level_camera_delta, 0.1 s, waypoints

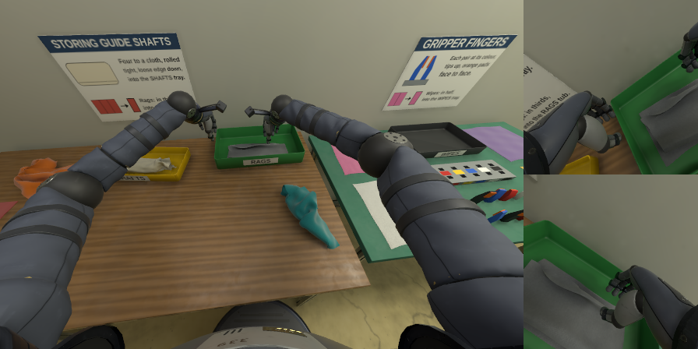R 24 452 623, -7 100 3, -11 -3 99, 30, tips 15 25 124, 21 69 125, 4 69 125, -13 70 122, -28 72 109. L -196 410 588, 7 99 11, 4 11 -99, 30, tips 15 -24 125, 21 -69 125, 4 -70 126, -13 -70 122, -27 -72 109. Base. Head 0 48. Camera 1365, 0 74 67, 100 0 0

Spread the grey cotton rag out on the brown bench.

R466511489500500500499t500500501i500500500m500499500r500499500l500500500 L463490479503500500500t500500500i500500500m500500500r500501500l500501500 B501500500 E503498
